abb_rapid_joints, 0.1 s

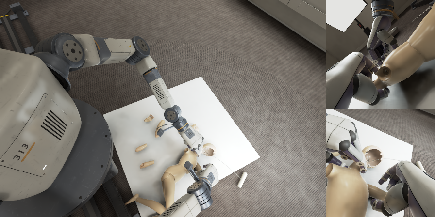R joints 56 3 -87 49 85 -31 -1, 579 124 34, -23 25 -94, 73 68 0, 22, tips 15 21 124, 15 73 126, 7 43 74, -10 40 66, -22 39 59. L joints 28 52 -70 90 103 8 -52, 543 191 45, 42 -25 -87, -69 54 -49, 13, tips 15 -28 124, 15 -67 126, 6 -45 62, -10 -43 56, -22 -41 51. Torso joints 23. Base. Camera 428 -81 908, -9 47 -88, 97 24 3
T_ROB_R: MoveAbsJ [56.2,2.7,-86.9,48.5,84.8,-31.2,-1.0], vmax, fine, tool0;
T_ROB_R: g_MoveTo 22.0;
T_ROB_R: Set_thumb [14.6,21.1,124.3];
T_ROB_R: Set_index [15.3,72.8,125.8];
T_ROB_R: Set_middle [6.6,43.3,74.0];
T_ROB_R: Set_ring [-9.7,39.9,66.3];
T_ROB_R: Set_little [-21.7,38.9,59.4];
T_ROB_L: MoveAbsJ [28.5,51.8,-69.7,90.4,103.5,7.7,-52.2], vmax, fine, tool0;
T_ROB_L: g_MoveTo 13.3;
T_ROB_L: Set_thumb [14.9,-27.5,124.5];
T_ROB_L: Set_index [14.7,-66.6,125.8];
T_ROB_L: Set_middle [6.4,-45.1,62.2];
T_ROB_L: Set_ring [-10.0,-43.2,55.6];
T_ROB_L: Set_little [-21.8,-41.5,51.0];
Set_torso [22.8];
Set_base [0.0,0.0,0.0];

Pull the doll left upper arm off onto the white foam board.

T_ROB_R: MoveAbsJ [54.9,1.5,-86.2,46.2,85.7,-30.8,-3.9], vmax, fine, tool0;
T_ROB_R: Set_thumb [14.7,20.3,124.2];
T_ROB_R: Set_index [15.3,73.4,125.8];
T_ROB_R: Set_middle [6.6,43.3,73.7];
T_ROB_R: Set_ring [-9.7,39.9,65.6];
T_ROB_R: Set_little [-21.4,38.9,58.8];
T_ROB_L: MoveAbsJ [28.5,51.9,-69.7,90.4,103.5,7.7,-52.2], vmax, fine, tool0;
T_ROB_L: g_MoveTo 0.6;
T_ROB_L: Set_thumb [17.1,-58.5,112.5];
T_ROB_L: Set_index [20.8,-34.0,112.1];
T_ROB_L: Set_middle [6.4,-45.2,62.1];
T_ROB_L: Set_ring [-10.2,-43.5,55.4];
T_ROB_L: Set_little [-21.2,-41.0,51.3];
